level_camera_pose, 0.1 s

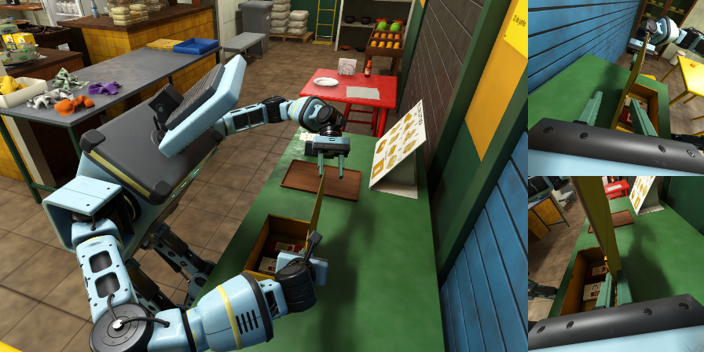R 115 630 559, 23 49 84, 96 0 -27, 6. L 207 540 794, -9 46 -88, -100 0 9, 48. Base. Camera 810, 1 57 82, 100 -1 0
R529658390523549584596500473006 L552635448491546412400500509048 B500500500

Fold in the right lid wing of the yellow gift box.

R529657390524549584596500473000 L558641455514547413401500484055
